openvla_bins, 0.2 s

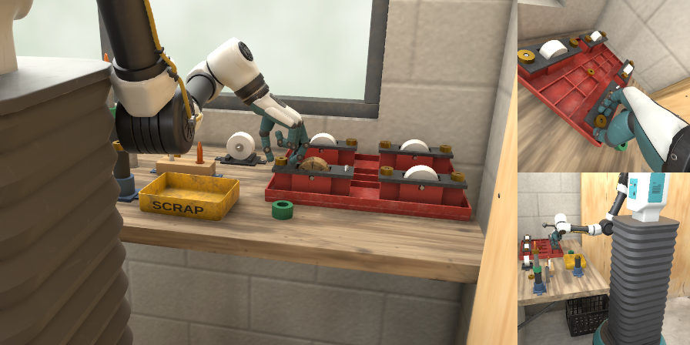R 49 -34 1055, -2 94 35, 100 4 -4, 31, tips 15 23 125, 23 70 126, 6 70 125, -10 40 66, -21 39 60. Base. Camera 406, 1 -94 -34

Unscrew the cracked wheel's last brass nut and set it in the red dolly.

128 128 129 127 197 152 84 128 128 128 128 128 128 128 128 128 128 128 128 128 128 128 128 128 128
